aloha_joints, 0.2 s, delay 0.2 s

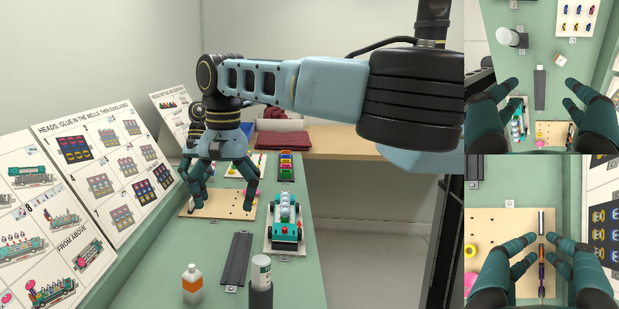R joints 87 19 -106 44 -58 68 -164, 620 -125 77, 0 37 -93, 100 2 0, 13, tips 18 -15 131, 19 14 131, -19 15 131, -19 -15 131. L joints 104 61 -98 109 -82 92 48, 453 258 202, 0 0 -100, 100 2 0, 69, tips 19 43 131, 19 -43 131, -19 -43 131, -19 43 131. Torso joints 668. Base. Camera 345 814 450, 16 -95 -28, -99 -16 -1
[1.807, 1.069, -1.702, 1.901, -1.439, 1.603, 0.846, 0.62, 0.019, 0.043, 0.131, 0.019, -0.043, 0.131, -0.019, -0.043, 0.131, -0.019, 0.043, 0.131, 1.512, 0.340, -1.848, 0.773, -1.020, 1.191, -2.858, 0.12, 0.018, -0.015, 0.131, 0.019, 0.014, 0.131, -0.019, 0.015, 0.131, -0.019, -0.015, 0.131, 0.668, 0.000, 0.000, 0.000]

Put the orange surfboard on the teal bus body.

[1.807, 1.070, -1.702, 1.902, -1.439, 1.603, 0.846, 0.62, 0.019, 0.043, 0.131, 0.019, -0.042, 0.131, -0.019, -0.043, 0.131, -0.019, 0.043, 0.131, 1.510, 0.343, -1.850, 0.779, -1.023, 1.185, -2.856, 0.03, 0.018, -0.010, 0.131, 0.019, 0.009, 0.131, -0.019, 0.010, 0.131, -0.019, -0.011, 0.131, 0.668, 0.000, 0.000, 0.000]
